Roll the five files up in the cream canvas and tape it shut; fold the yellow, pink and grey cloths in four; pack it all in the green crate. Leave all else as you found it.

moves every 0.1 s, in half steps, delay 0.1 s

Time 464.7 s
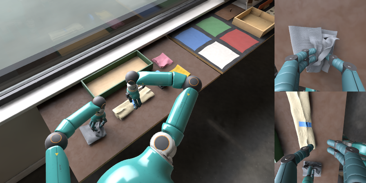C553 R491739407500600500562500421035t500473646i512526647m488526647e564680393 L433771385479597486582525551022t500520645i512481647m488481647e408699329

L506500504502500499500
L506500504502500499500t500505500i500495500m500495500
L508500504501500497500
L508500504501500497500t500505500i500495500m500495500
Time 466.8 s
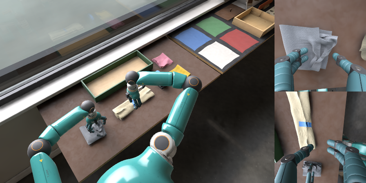C553 R491739407500600500562500421035t500473646i512526647m488526647e564680393 L433769385504600502585496553066t500542646i512459647m488459647e391699321

L500514500503500495500
L503510501t500497500i500503500m500503500
L505504503501500497500t500496500
L508502504t500497500i500503500
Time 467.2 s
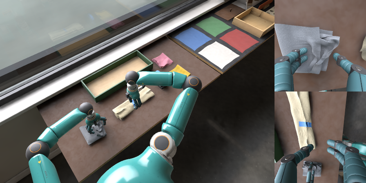C553 R491739407500600500562500421035t500473646i512526647m488526647e564680393 L433772385507600504584492553067t500542646i512459647m488459647e389701320

L508500506t500498500
L511500507t500493499i500506499m500506499
L511498507502500499500t500495500i500505500m500505500
L508494506t500495500i500505500m500505500
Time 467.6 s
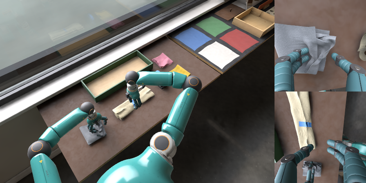C553 R491739407500600500562500421035t500473646i512526647m488526647e564680393 L436772386508600504584491553057t500537645i512463646m488463646e390702321

L506492504i500502500m500502500
L506494504t500493499i500505499m500505499
L505496503t500498500i500501500m500502500
Lt500501500
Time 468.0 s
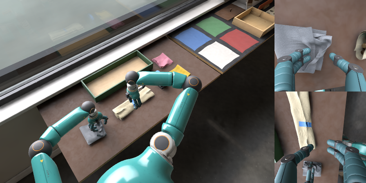C553 R491739407500600500562500421035t500473646i512526647m488526647e564680393 L437770387508600505584490553047t500531645i512467646m488467646e391701321

hold
hold
L500492500498500501500i500501500
L497482499497500503500i500500501
L492478496497500505500t500497500i500502500m500503500
